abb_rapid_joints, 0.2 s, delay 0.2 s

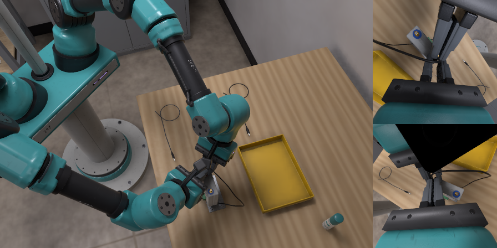R joints 1 53 84 -131 -50 58, 756 -41 147, 8 82 -57, 99 -10 0, 2. L joints -16 58 64 10 56 -79, 757 -3 131, 0 -48 -88, -100 0 0, 13. Camera 931 -278 939, -33 38 -87, 81 58 -6
T_ROB_R: MoveAbsJ [1.3,53.2,84.2,-131.1,-49.5,58.4], vmax, fine, tool0;
T_ROB_R: g_MoveTo 2.2;
T_ROB_L: MoveAbsJ [-16.5,58.1,64.1,9.8,55.7,-78.8], vmax, fine, tool0;
T_ROB_L: g_MoveTo 13.3;

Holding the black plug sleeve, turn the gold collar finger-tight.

T_ROB_R: MoveAbsJ [1.3,53.2,84.2,-131.1,-49.4,58.5], vmax, fine, tool0;
T_ROB_R: g_MoveTo 0.3;
T_ROB_L: MoveAbsJ [-18.2,53.1,76.9,4.1,37.5,-53.2], vmax, fine, tool0;
T_ROB_L: g_MoveTo 0.3;
